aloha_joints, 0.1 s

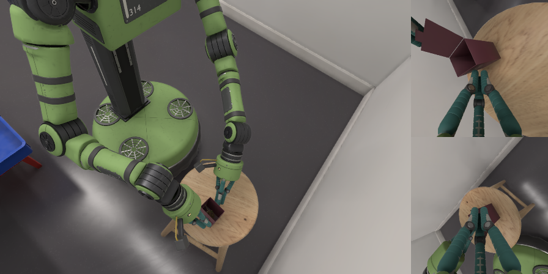R joints 15 28 -12 97 32 -69 -152, 567 -261 584, 58 16 -80, -15 -94 -30, 6. L joints 42 -8 -56 44 55 -37 104, 558 -167 516, 32 -63 -71, -88 8 -47, 6. Torso joints 512. Camera 590 -385 1270, -25 43 -87, 77 63 9
[0.731, -0.138, -0.969, 0.764, 0.951, -0.646, 1.814, 0.06, 0.256, 0.495, -0.202, 1.701, 0.564, -1.198, -2.651, 0.06, 0.512]

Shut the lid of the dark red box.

[0.731, -0.138, -0.969, 0.763, 0.952, -0.647, 1.814, 0.08, 0.265, 0.471, -0.228, 1.732, 0.527, -1.225, -2.610, 0.08, 0.512]
